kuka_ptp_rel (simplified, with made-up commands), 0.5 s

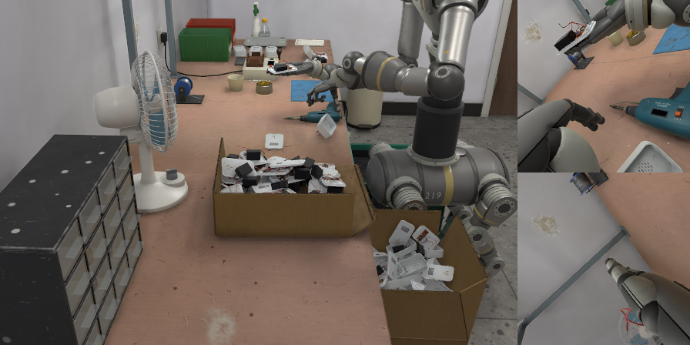R joints 10 -7 -15 97 -20 13 -171, 602 -31 983, 52 20 83, 82 18 -55, 25, tips 47 87 62, 22 121 81, 3 129 85, -15 122 82, -33 103 72. L joints 36 56 -49 123 42 -52 24, 487 146 849, -1 -9 -100, -82 57 -4, 81, tips 12 10 103, 20 -89 104, 5 -90 106, -8 -34 55, -18 -33 50. Torso joints 236. Camera 791 1845 1533, -4 -88 -48, -100 5 -1

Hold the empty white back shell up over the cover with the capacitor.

R: GRIP(24.6)
L: PTP_REL {A1 9.74, A2 -1.44, A3 -4.54, A4 -10.26, A5 28.42, A6 -2.60, A7 -29.20}
